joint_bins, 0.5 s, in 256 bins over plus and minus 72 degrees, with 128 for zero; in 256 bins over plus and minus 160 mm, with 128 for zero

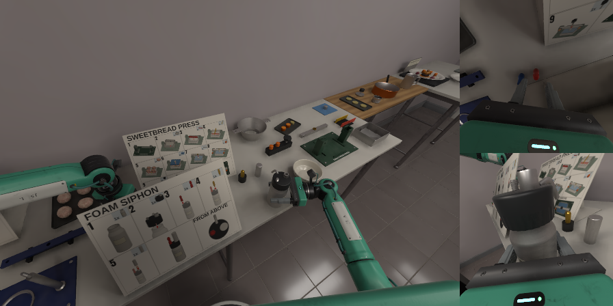R joints 7 22 1 84 -77 85 -87, 540 -223 69, 15 98 -15, 99 -15 0, 69. L joints 84 62 -107 113 -102 70 46, 500 325 107, 0 0 -100, -13 -99 0, 39. Torso joints 771. Base. Camera 137 -8 706, 71 -7 -70, -10 -100 0

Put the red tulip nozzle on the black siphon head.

128 128 128 128 128 128 128 134 126 128 128 128 127 127 131 91 128 128 128 128
